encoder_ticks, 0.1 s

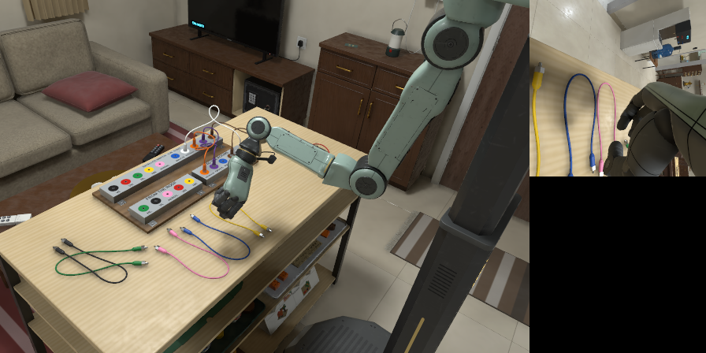R joints -15 6 96 43 -92 -129, 497 263 111, 47 34 -82, -72 68 -13, 10, tips 22 35 129, 24 78 131, 8 52 90, -13 49 80. Torso joints 772. Base. Camera -179 964 931, 49 -65 -58, -76 -64 9
1872,2121,3144,2533,997,578,10,22,35,129,24,78,131,8,52,90,-13,49,80,772,0,0,2048

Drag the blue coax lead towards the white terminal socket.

1849,2134,3098,2551,938,538,10,22,35,129,24,78,131,8,53,89,-13,48,79,772,0,0,2048
